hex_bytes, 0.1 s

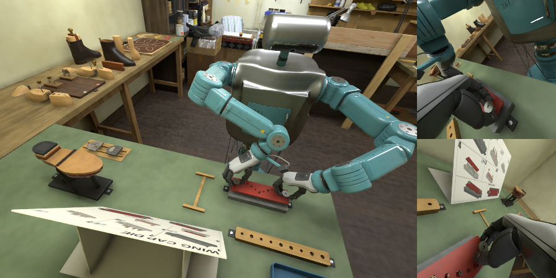R 133 563 408, 0 100 0, -99 0 -13, 23, tips 17 27 125, 24 65 125, 7 65 125. L 307 564 362, 1 100 0, 84 -1 -54, 22, tips 13 -29 124, 25 -66 125, 6 -66 125. Base. Camera 1478, 4 66 75, 100 -6 0

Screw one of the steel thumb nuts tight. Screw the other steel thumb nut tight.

7F78078037F68095ADB397FB7EF7F47FF81F7FD80081F7FE7F18027FB7E1801583B7F8008197FF800800800800800800800800800
